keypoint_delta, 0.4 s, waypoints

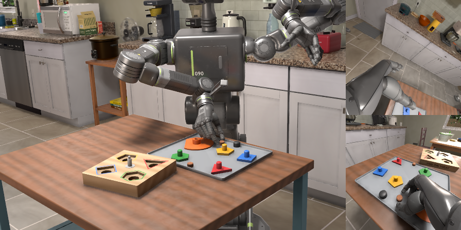R 137 568 1564, 44 85 -29, -50 -3 -87, 18, tips 15 24 125, 15 69 126, 6 44 74, -10 40 66, -22 39 59. L 408 255 1505, -42 53 -74, -90 -36 25, 96, tips 15 12 123, 21 -106 124, 4 -106 125, -13 -107 122, -28 -104 102. Base. Camera 595, -2 29 96, 100 6 0

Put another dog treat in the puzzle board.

R504508497498499496503500504t500500500i500500500r500500500l500500500 L499500500501500501501499501 B500500500
